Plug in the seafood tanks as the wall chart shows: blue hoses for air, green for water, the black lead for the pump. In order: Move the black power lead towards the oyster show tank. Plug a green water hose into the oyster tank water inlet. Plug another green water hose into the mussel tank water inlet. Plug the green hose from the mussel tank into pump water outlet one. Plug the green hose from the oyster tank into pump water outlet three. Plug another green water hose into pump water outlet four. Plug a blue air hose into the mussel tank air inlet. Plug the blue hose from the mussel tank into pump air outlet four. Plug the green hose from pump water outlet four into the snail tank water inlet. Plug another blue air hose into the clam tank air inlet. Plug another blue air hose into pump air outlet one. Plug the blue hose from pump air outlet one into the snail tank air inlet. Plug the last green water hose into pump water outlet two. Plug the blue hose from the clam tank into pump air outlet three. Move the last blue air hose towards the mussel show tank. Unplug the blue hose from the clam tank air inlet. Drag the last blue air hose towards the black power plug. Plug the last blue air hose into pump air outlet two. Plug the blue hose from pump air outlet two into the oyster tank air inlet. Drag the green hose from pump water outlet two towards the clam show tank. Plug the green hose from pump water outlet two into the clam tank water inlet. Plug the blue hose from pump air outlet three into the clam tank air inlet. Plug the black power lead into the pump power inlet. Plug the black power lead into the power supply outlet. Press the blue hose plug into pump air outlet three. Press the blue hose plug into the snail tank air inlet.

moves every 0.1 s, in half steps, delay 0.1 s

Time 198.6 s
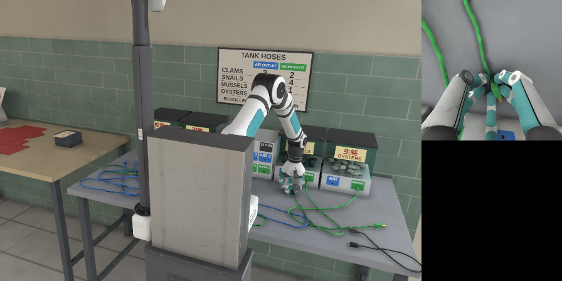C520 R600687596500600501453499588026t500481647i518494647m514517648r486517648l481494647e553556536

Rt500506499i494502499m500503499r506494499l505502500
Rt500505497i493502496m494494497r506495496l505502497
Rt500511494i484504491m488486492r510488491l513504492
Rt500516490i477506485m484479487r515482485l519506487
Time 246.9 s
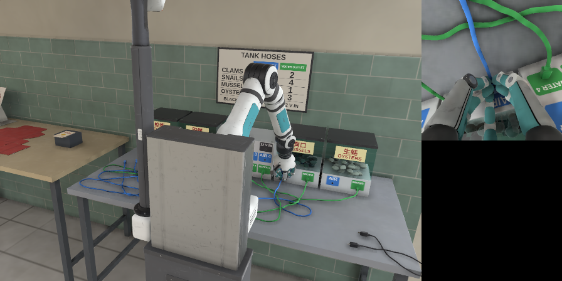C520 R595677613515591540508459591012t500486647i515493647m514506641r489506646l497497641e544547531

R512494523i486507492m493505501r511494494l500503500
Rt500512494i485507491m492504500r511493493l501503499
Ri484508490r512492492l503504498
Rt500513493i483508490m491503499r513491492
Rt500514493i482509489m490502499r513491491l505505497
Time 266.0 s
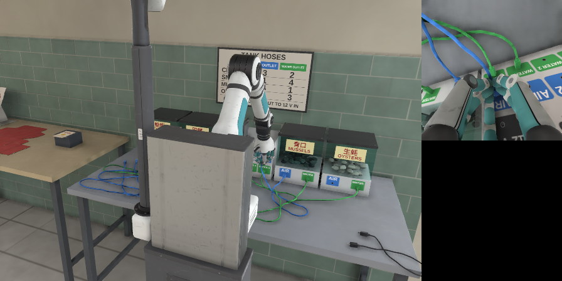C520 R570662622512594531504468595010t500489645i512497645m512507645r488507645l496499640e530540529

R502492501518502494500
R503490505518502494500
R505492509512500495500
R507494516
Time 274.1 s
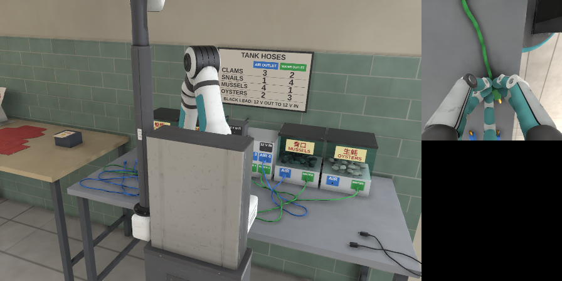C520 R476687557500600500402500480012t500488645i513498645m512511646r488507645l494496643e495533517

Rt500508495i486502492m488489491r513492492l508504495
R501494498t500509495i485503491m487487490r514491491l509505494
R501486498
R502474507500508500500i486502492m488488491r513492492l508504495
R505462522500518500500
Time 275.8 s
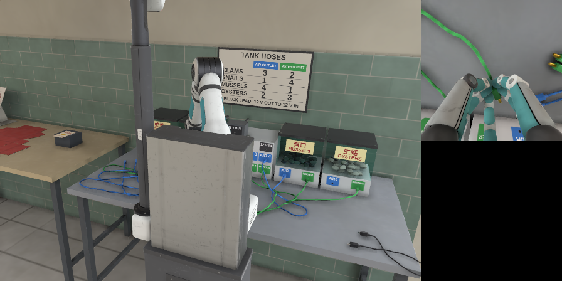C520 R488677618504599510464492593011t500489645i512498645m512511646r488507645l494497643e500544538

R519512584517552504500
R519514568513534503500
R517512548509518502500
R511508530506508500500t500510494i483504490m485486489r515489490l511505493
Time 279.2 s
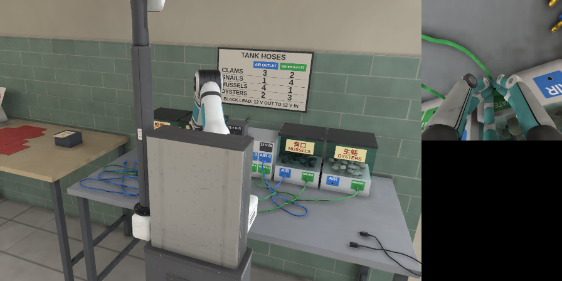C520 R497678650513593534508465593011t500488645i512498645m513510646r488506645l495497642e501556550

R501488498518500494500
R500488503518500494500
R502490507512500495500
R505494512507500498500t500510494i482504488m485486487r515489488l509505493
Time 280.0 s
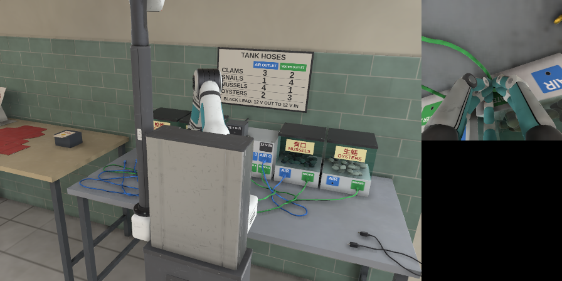C520 R498677652516589543506456589010t500487645i512496646m511509646r488505645l497496642e500555549

Rm486488489r515491490l508507494
Rt500513493i481506488m486487488r516490489l509507493
Rt500514492i480506487m485486487r516490488l510508492
Rt500515491i480507486r514487487l511507491
R505494509t500510494i485505490m489490490r510492491l506506495
R501496498t500496498i501500497m498503497r500505498l490500501
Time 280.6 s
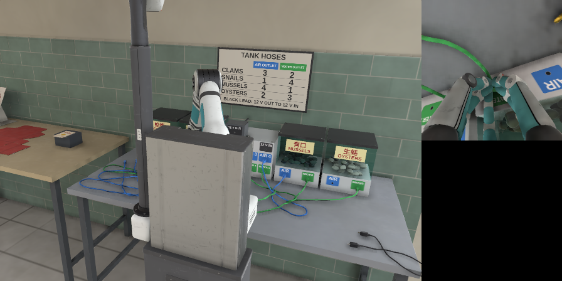C520 R498677653516589543506456590010t500486646i512496646m511508645r488504645l497495642e500555550

R500496494t500483501i516495501m507516501r491518502l475495505
R501496493t500480502i520494501m510519502r489520502l472494505
R496496486t500480503i519494502m510518503r491517503l477495505
R494492482t500486501i510497501m505509501r492518503
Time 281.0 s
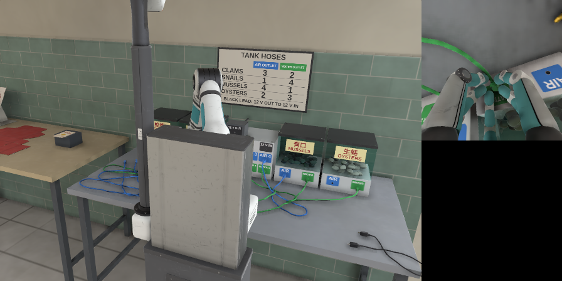C520 R498677652516588544506455589031t500474646i523492646m515519645r485512643l478492645e500554549

R497486482497502500500t500491500i503499500m501503500r494516503
R497480482490500502500r496514502l499500500
R494470482485500506500t500499500r499509501
R490460481479500509500t500503500r502499500
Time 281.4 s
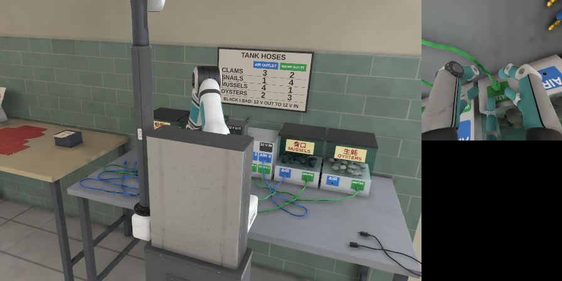C520 R497675649516590542506457590059t500460646i532490646m520528646r477530647l468489647e500551546

R489460483478500510500t500506500r503495500
R489466488481500507500
R492478494489500504500t500504500
R495490496496500502500
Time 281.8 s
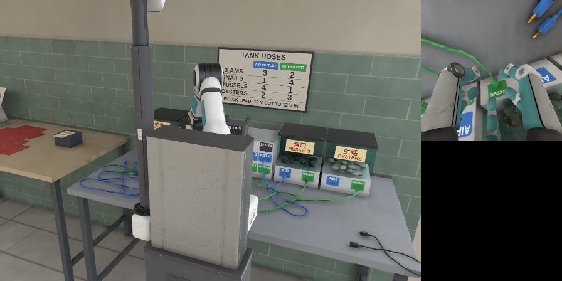C520 R494667645511595528509471595054t500464646i532490646m520528646r480529647l468489647e501549544

Rt500501500
Rr500499500
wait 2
R503498497
R504498498
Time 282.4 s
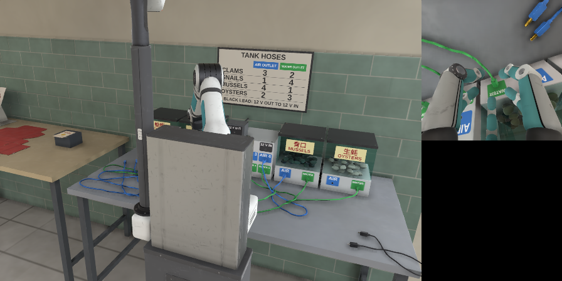C520 R493666645510596526509473596052t500466646i532490646m520528646r480528647l468489647e501549544

R504498498
hold
hold
R489492485499500502500
R475484471496504502500
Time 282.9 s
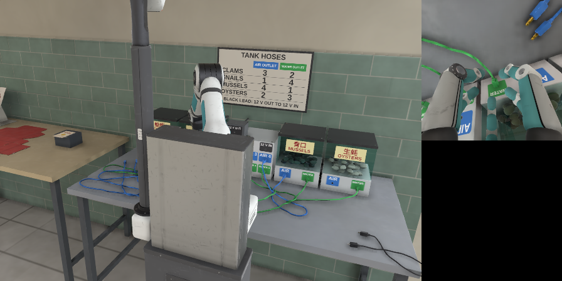C520 R494666645510596526509473596052t500466646i532490646m520528646r480527647l468489647e501549544

R455474451493506505500
R437466435492508506500
R425466424489510507500
R416470422488512505500
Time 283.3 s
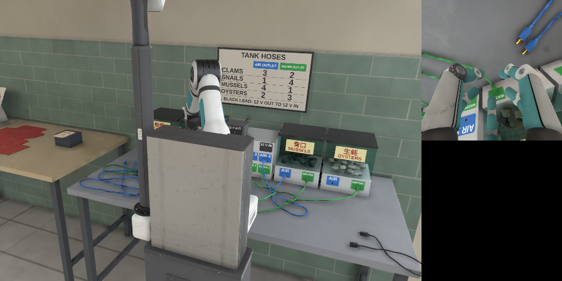C520 R484662635508597522514477596052t500466646i532490646m520528646r480527647l468489647e498545538

R409478421486512507500
R405482420486512507500
R404484422486512507500
R402484423486512507500
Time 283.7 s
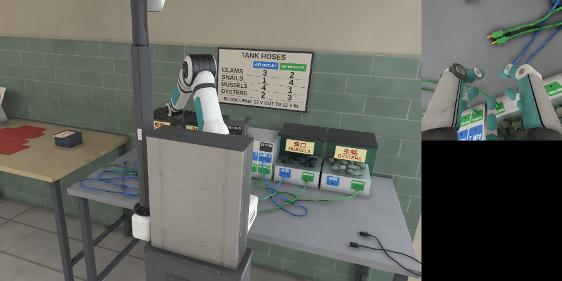C520 R464657618505599513523487596052t500466646i532490646m520528646r480527647l468489647e492540530

R404486425486510507500
R413488430488510505500
R436490446491508505500
R459492465493506505500
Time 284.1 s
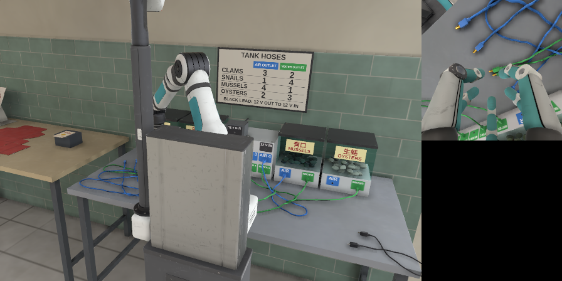C520 R443654602502600503532496595052t500466646i532490646m520528646r480527647l468489647e487539525

R480496483
hold
hold
R501498498
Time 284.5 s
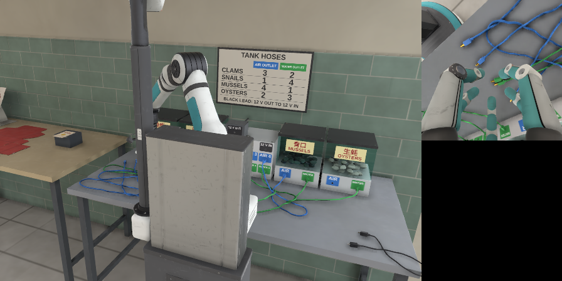C520 R437653598500600500534500594052t500466646i532490646m520528646r480527647l468489647e485538523

hold
B500507500
B501519501
B502531502
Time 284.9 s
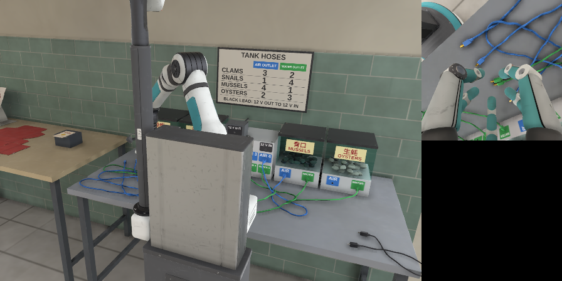C520 R436653598499600500534500594052t500466646i532490646m520528646r480527647l468489647e484539524

B502541502
B502549502
B502552503
B502552503
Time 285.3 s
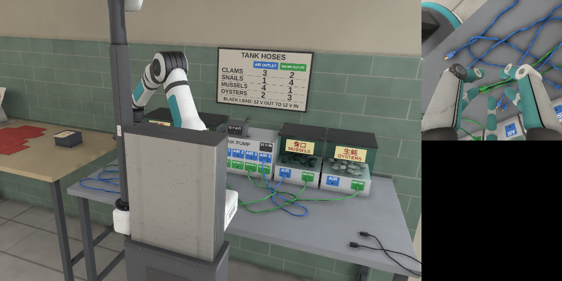C520 R417654606500600500533500594052t500466646i532490646m520528646r480527647l468489647e468539531

B502548502
R505496497500500500500 B502541502
B502531502
B501519501
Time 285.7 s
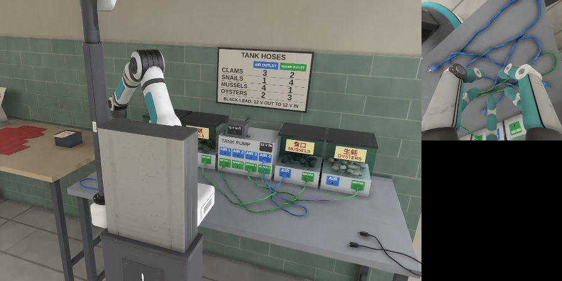C520 R400654613500600500533500594052t500466646i532490646m520528646r480527647l468489647e449538539

hold
hold
hold
hold
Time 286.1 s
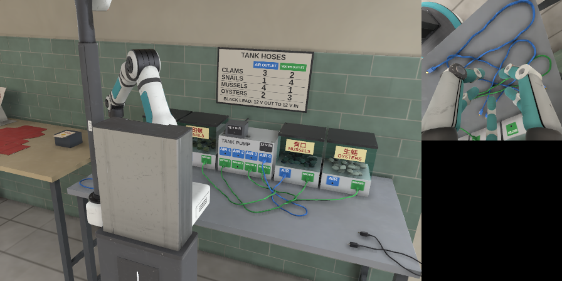C520 R396653614500600500533500595052t500466646i532490646m520528646r480527647l468489647e445538541

hold
hold
hold
R503506515500494500500
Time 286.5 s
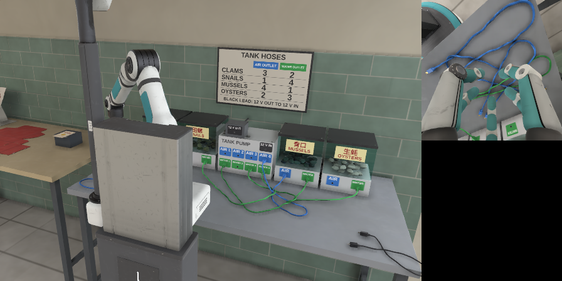C520 R396653615500600500533500595052t500466646i532490646m520528646r480527647l468489647e444539541

R506516536500484500500
R507532566500472500500
R511542590500464500500
R514550605500458500500
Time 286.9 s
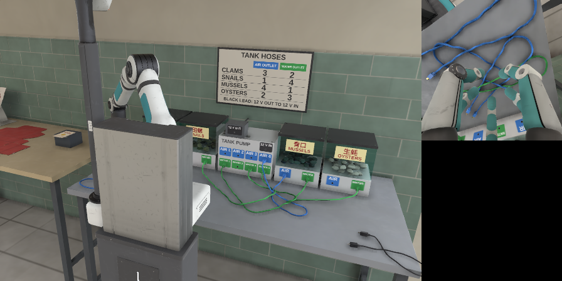C520 R397659625500600500518500598052t500466646i532490646m520528646r480527647l468489647e442543548

R514552611502456501500
R514550611502456501500
R513544610503456500500
R512534604503458500500
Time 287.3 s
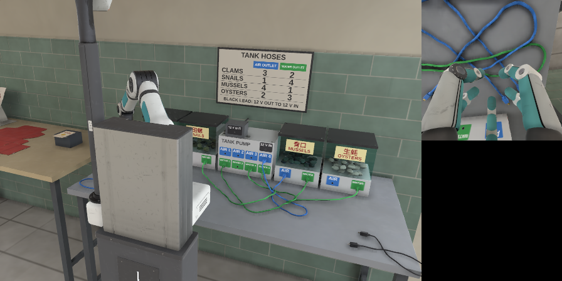C520 R400670650500600499485501599052t500466646i532490646m520528646r480527647l468489647e439560565

R511526593504464501500
R509516570504474501500
R505508544502484501500
R503502518502492501500
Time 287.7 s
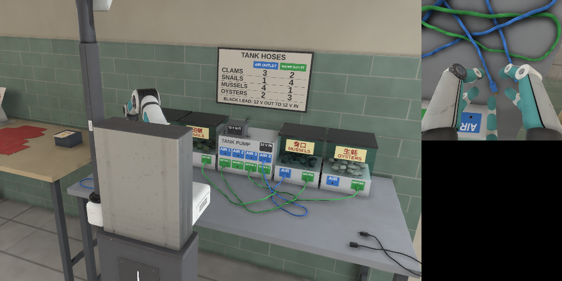C520 R402676668500600500462500592052t500466646i532490646m520528646r480527647l468489647e439580577

R502500504
hold
hold
hold
hold
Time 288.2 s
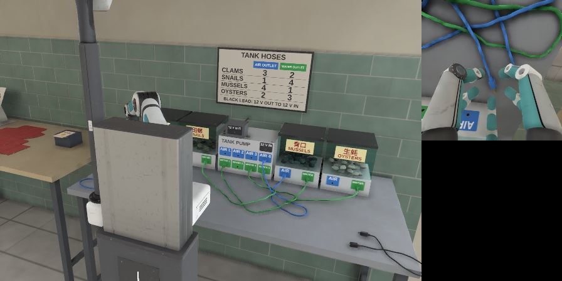C520 R402676670500600500460500592052t500466646i532490646m520528646r480527647l468489647e439583579

R500496497
hold
R500496497
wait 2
R507508501500504500500t500501500i499500500m499499500r501498500l502501500
R513522503500508500500t500505500i496501500m498496500r503495500l505502500
R515534504500508500500
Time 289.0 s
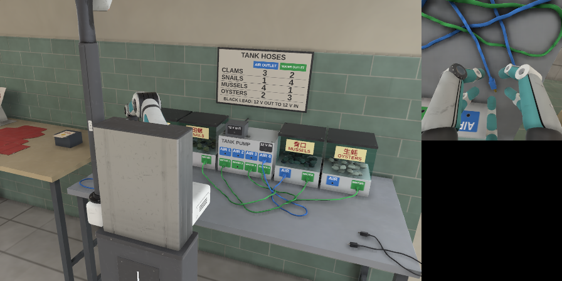C520 R403677670500600500462500592051t500467646i532490646m520528646r481527647l469490647e439584579

R512538505500506500500t500504500i496501500m497496500l504501500
R509530502501504498500t500502499i497501499m498498499r503497498l503501499
R504518498t500507497i491503496m494492496r507491495l510503495
Rt500501500i499501500m499499500r500501500l501500500
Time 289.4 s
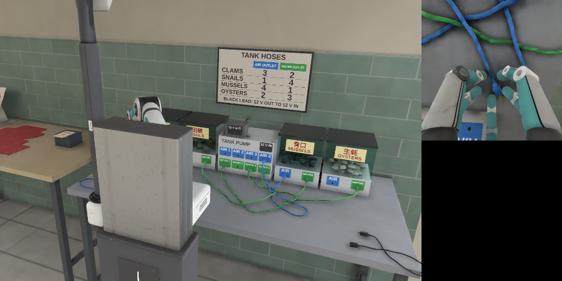C520 R405685672501600500465500594040t500472646i527491646m517523646r484522646l474492646e439588581

Rt500503499i495502498m497495498r503496498l506502498
Rt500507497i489504495m493490495r507491495l511504495
Rt500498502i502499502m501502502r498503502l496499502
Rt500495502m503506503r496507503
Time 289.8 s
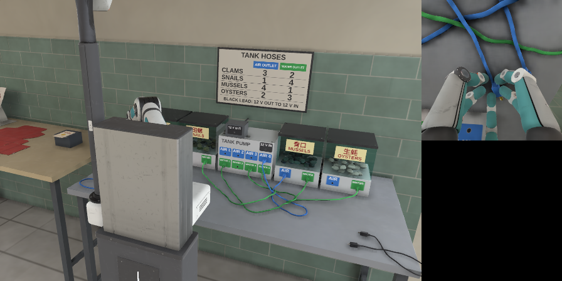C520 R405685672501600500465500594025t500479643i518494642m513516643r488514643l483495642e439589581

Rt500494503i508497504m504508504r494511505
R503500497500498500500
R503498497500492500500m500501500r499501500
R504498495500490500500
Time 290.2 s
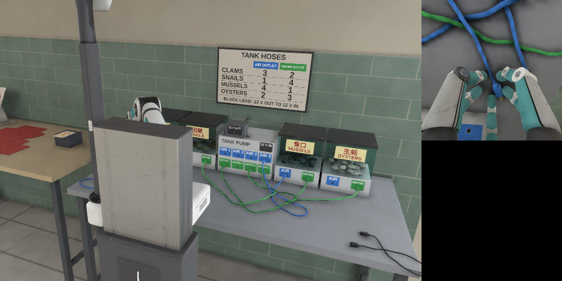C520 R405686671501600500464500593042t500472647i526491646m517524647r482524647l474492647e439589581

R503498497m499499499r501498499
Rr501499500
hold
Rt500504500i498501500m499498500r501498500l503501500
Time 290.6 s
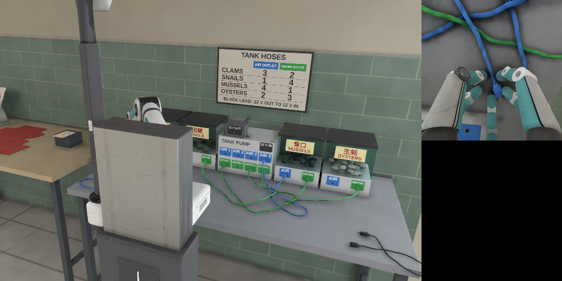C520 R405686671501600500461500592040t500472647i526491646m516523646r483523647l474492647e439589581

Rt500507500i494502500m497495500r503496500l507502500
Rt500510500i491503500m495492500r505493500l510503500
Rt500511500i489503500m493491500r507491500l511503500
Rt500506500i490503500m500501500r508490500l506502500
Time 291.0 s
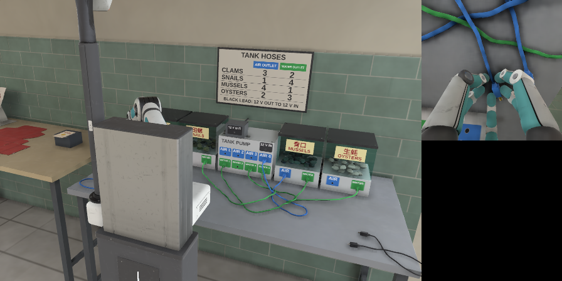C520 R405686671501600500461500592028t500480647i520493647m514518647r486518647l480494647e439589581

Rt500506499i495502500m501503499r505495499l506502499
Ri499500499r506495498
Rt500506497i491503495m491490496r507493495l508503496
Rt500511494i483505490m485482491r512487490l515505491
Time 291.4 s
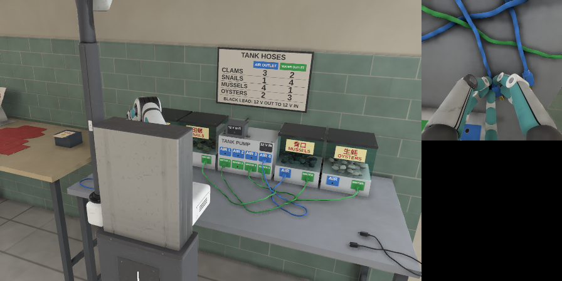C520 R405686671501600500461500592020t500487647i516496647m516519647r489512648l487496647e439589581

Rt500515490i477507484m482477485r516482484l520506485
Rt500512493i482506488m484482487r516485487l517505489
Rt500507496i488504493m487489492r513490491l512503493
Rm487491492
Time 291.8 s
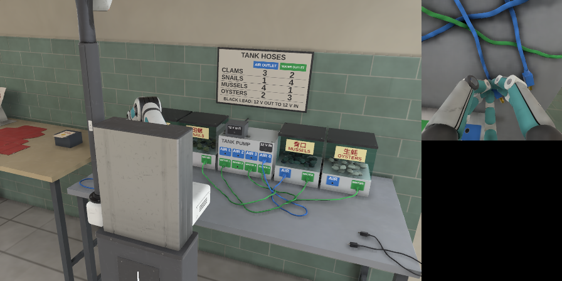C520 R405686671501600500461500592010t500492644i508497643m513510645r489509646l491498644e439589581

hold
Ri489504493l512503492
Rm486490491r513489490
Rt500508495i488504492l513504492
R501492496m486489490r513488489l513504491
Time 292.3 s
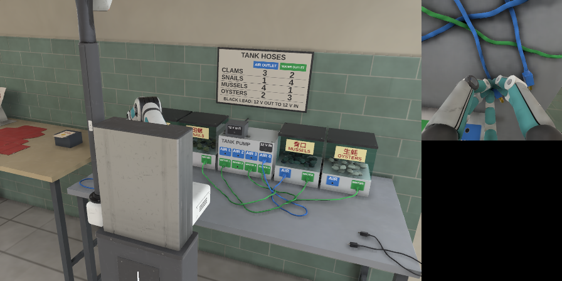C520 R405686671501600500461500592011t500491644i509497644m514510646r489509646l491498644e439589581

R503482497i487504491r514488489l514504491
R508472491503510500500t500509495m485488490r514487489
R517466480506524500500t500509494m485488489
R530472470513542497500t500510493i484505489m484486487r515485487l516505489
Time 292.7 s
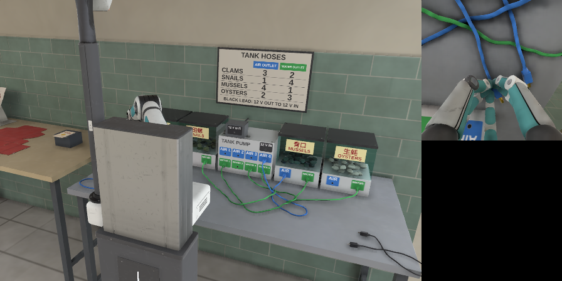C520 R405683671501600501463499593010t500491644i509498644m514510646r489509646l491498644e440585580

R538484470521554497500t500511493i483505488m483485486r516484486l518505488
R536498488524550496500
R528508510521536497500
R519510521515520497500l517505488
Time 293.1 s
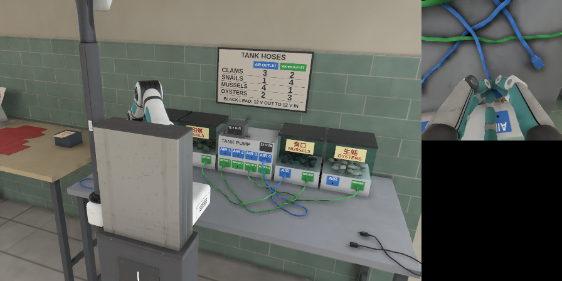C520 R412680667505599514497487599010t500492644i509498644m514510646r489509646l491498644e442570574

R512506520510508498500t500510494i485504490m484487488r515486487l516504489
R507502511t500503498i494502496m489494494r510493494l507502496
Rt500498500i501500500m494500498r506499498l499500500
Rt500498500i501500500r507499498
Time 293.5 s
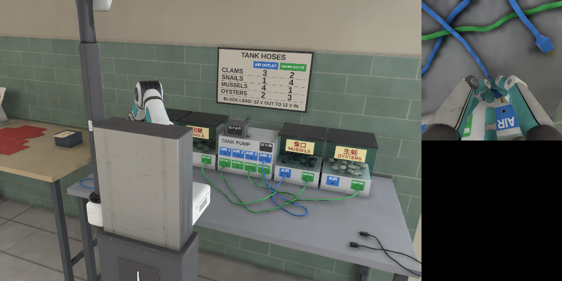C520 R415682671508598520506479598011t500491644i509497644m514510646r489509646l491498644e442571575

Rm493499498r507499498
Rt500504498i494503496m489494495r510493494l507503496
R505494504502506501500t500510494i485505491m485487489r515486488l515505490
R509488521506524505500t500513493i482506488m482484486r517483485l518506488
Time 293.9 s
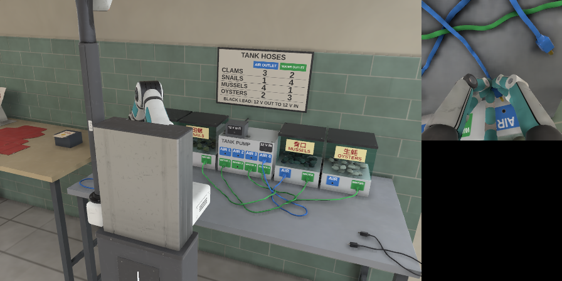C520 R415682671508598520506479598013t500489644i511497644m514511646r488510647l490497645e442571575

R513484534508532506500t500512493
R511490530505522504500r516484485
R507498519i484504489m483485487l517505489
R505502512
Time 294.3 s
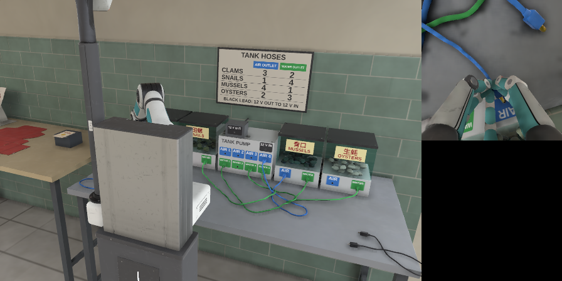C520 R418680677509597522523476594010t500492644i509498643m513510646r489509646l491498644e443574577

R505496509
R503490505504500501500
R503484503507500498500t500511493l517505488
R503480503512500495500
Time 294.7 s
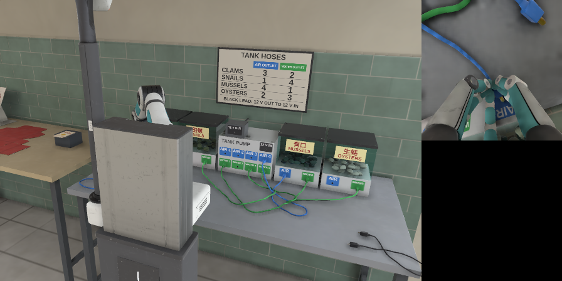C520 R418680679509597523524476594010t500491644i509497643m513509646r489509646l491498644e444576577

R503478503515500494500
R503484505517500496500
R502490507514500496500
hold
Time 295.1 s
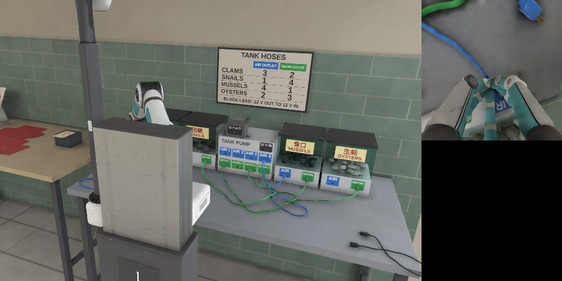C520 R418678679512594531523467592009t500490645i508496644m513506645r490507645l492497644e443572575

R504492508506500500500
hold
Rt500513492
R504490508506498500500i484507488
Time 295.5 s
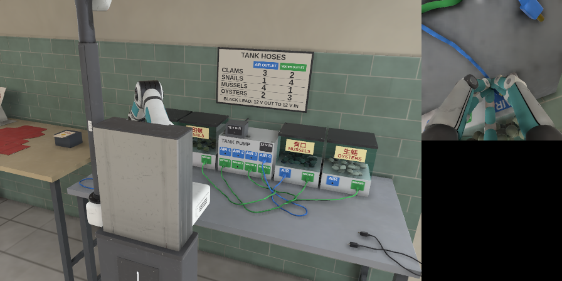C520 R418678679513593533523465591009t500490645i508495644m513506645r490507645l492497644e442571574

R504488508514500496500
R505486509521500494500
R507486514518500494500
R507488519513500497500
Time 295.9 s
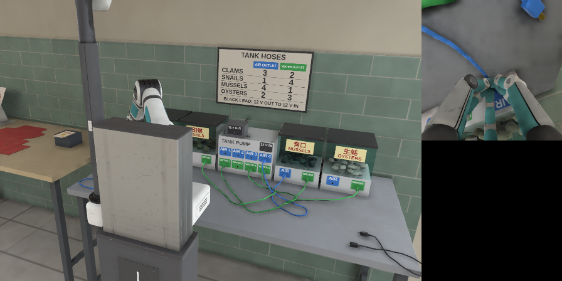C520 R418677679515591539521458588009t500489645i508494644m513505644r490507645l492497644e442569573

R509490526
R512490529r515487487
R513492532m485493490
R513490532t500519489i482514487r506490492
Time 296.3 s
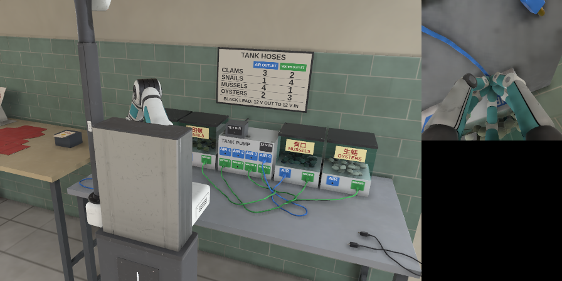C520 R419677680516589542521455587003t500485647i509489645m508501641r498504641l493494644e442569573

Rm489496493
hold
Ri481517485m490498495
Rm491500497
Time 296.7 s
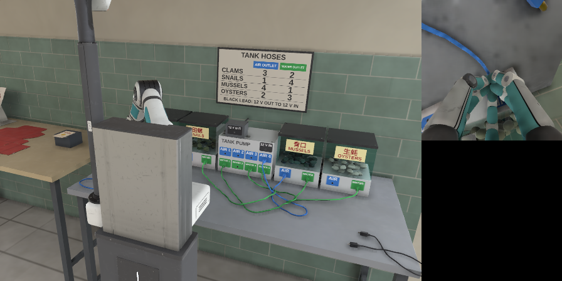C520 R419677682516589542521456587002t500485648i511484647m507497638r499505641l495495643e442570574

Ri480519484r505489492
R511486517
R512484520
R512482520
